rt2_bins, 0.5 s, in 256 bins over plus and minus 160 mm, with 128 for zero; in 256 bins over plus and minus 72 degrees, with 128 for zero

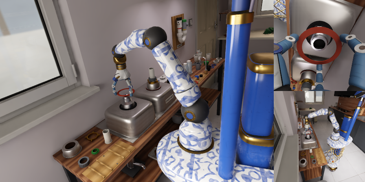R 490 -218 224, 0 1 -100, 84 -54 0, 107, tips 0 -62 147, 52 30 147, -54 31 147. Base. Camera -7 677 688, 39 -82 -42, -92 -36 -14

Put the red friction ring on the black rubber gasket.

0 128 128 108 128 128 128 90 128 128 128 128 128 128 128 128 128 128 128 128
